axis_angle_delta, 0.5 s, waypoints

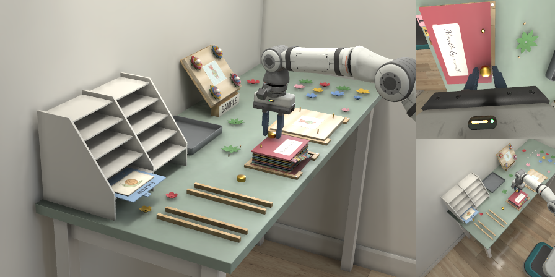R 723 -210 65, 0 0 -100, 100 -2 0, 31. Base. Camera 153 1552 823, 37 -84 -39, -91 -41 3

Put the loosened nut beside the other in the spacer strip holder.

position: -0.1 0.0 0.0; rotation: 0.00 0.00 -1.00 37.1; gripper: 0.0
base: 0.0 0.0 0.0
